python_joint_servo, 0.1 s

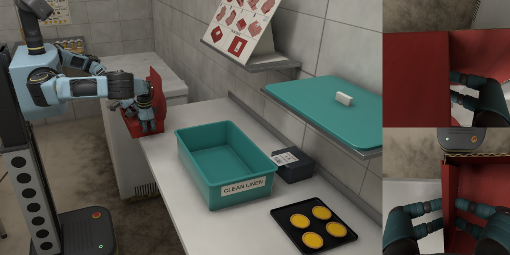R joints 98 31 -117 103 91 -68 -21, 443 -107 864, 0 -3 -100, -3 100 -3, 12, tips 19 -9 107, 19 20 108, -19 20 108, -19 -8 106. L joints 56 44 -85 126 -153 84 172, 445 107 862, 54 -1 -84, 1 100 0, 0, tips 19 6 108, 19 -7 108, -19 -7 108, -19 6 107. Torso joints 695. Base. Camera 209 -1389 1602, 29 83 -48, 94 -34 -1
right.servo_j([1.709, 0.534, -2.034, 1.792, 1.590, -1.188, -0.374])
right.gripper.move(0.012)
right.move_thumb(0.019, -0.009, 0.107)
right.move_index(0.019, 0.020, 0.108)
right.move_middle(-0.019, 0.020, 0.108)
right.move_ring(-0.019, -0.008, 0.106)
left.servo_j([0.985, 0.763, -1.478, 2.200, -2.670, 1.474, 3.010])
left.gripper.move(0.000)
left.move_thumb(0.019, 0.006, 0.108)
left.move_index(0.019, -0.007, 0.108)
left.move_middle(-0.019, -0.007, 0.108)
left.move_ring(-0.019, 0.006, 0.107)
torso.move(0.695)
base.move(0.000, 0.000, 0.000)

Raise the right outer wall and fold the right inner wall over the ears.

right.servo_j([1.703, 0.497, -2.053, 1.768, 1.574, -1.205, -0.356])
right.gripper.move(0.000)
right.move_thumb(0.019, -0.005, 0.105)
right.move_index(0.019, 0.014, 0.104)
right.move_middle(-0.019, 0.013, 0.104)
right.move_ring(-0.019, -0.001, 0.102)
left.servo_j([0.982, 0.763, -1.481, 2.197, -2.676, 1.469, 3.011])
left.move_thumb(0.019, 0.002, 0.105)
left.move_index(0.019, 0.000, 0.103)
left.move_middle(-0.019, 0.000, 0.102)
left.move_ring(-0.019, 0.000, 0.103)
torso.move(0.696)
